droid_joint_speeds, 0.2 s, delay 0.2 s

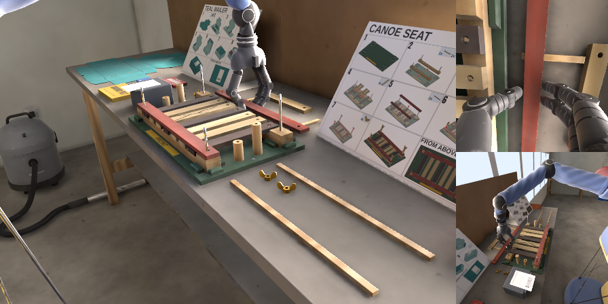R joints 107 8 -120 78 -66 22 160, 874 38 841, -1 0 -100, 100 0 -1, 36, tips 0 -30 176, 15 28 177, -15 28 177. Torso joints 592. Base. Camera 256 -957 1244, 42 80 -43, 86 -50 -8

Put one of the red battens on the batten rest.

[0.15, 0.04, 0.05, 0.09, -0.09, 0.09, -0.11, 0.68, 0.000, 0.006, 0.001, 0.000, -0.006, 0.000, 0.000, -0.005, 0.001, 0.003, 0.000, 0.000, 0.00]
